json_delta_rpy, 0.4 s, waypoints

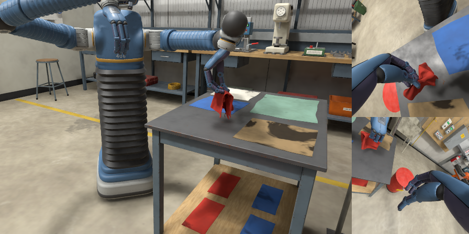R 770 -32 1063, -5 -2 -100, 96 26 -5, 42, tips 15 13 144, 23 70 142, 6 70 142, -11 70 137. L 912 334 927, 14 31 -94, 41 85 34, 2, tips 15 -27 144, 23 -44 142, 6 -44 143, -11 -42 138. Camera 1753 -79 1141, -91 25 -34, 26 97 2

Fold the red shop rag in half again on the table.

{"right": {"position": {"x": 0.1, "y": 0.1, "z": -0.1}, "thumb": {"thumb_x": 0.1, "thumb_y": -0.1, "thumb_z": 0.0}, "index": {"index_x": 0.0, "index_y": -0.5, "index_z": 0.2}, "middle": {"middle_x": 0.0, "middle_y": -0.7, "middle_z": 0.2}, "ring": {"ring_x": 0.0, "ring_y": -0.4, "ring_z": 0.0}}, "left": {"position": {"x": -6.9, "y": -15.2, "z": -14.8}, "rotation": {"roll": 4.3, "pitch": -2.2, "yaw": 0.0}, "grip": 0.00, "thumb": {"thumb_x": 1.2, "thumb_y": -17.2, "thumb_z": -0.9}, "index": {"index_x": -2.5, "index_y": 7.2, "index_z": -3.5}, "middle": {"middle_x": -0.6, "middle_y": 5.6, "middle_z": -3.2}, "ring": {"ring_x": 0.0, "ring_y": -0.7, "ring_z": 0.0}}}
